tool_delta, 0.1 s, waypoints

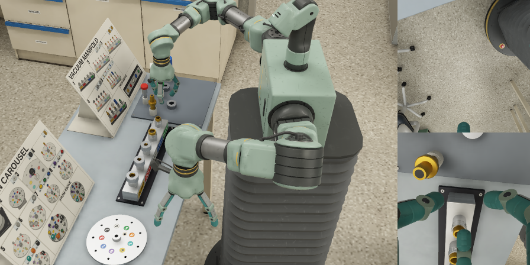R -124 1203 1501, 0 100 -1, 80 0 -60, 50, tips 0 -32 146, 29 16 146, -29 17 146. L -23 1028 819, 0 100 0, 0 0 100, 142, tips 0 82 147, 71 -41 147, -71 -41 147. Base. Camera 2190, 1 68 73, 100 -1 0

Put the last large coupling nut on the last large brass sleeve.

R537483510500500483499t500500500i500500500m501499500 L500500500 B500500500
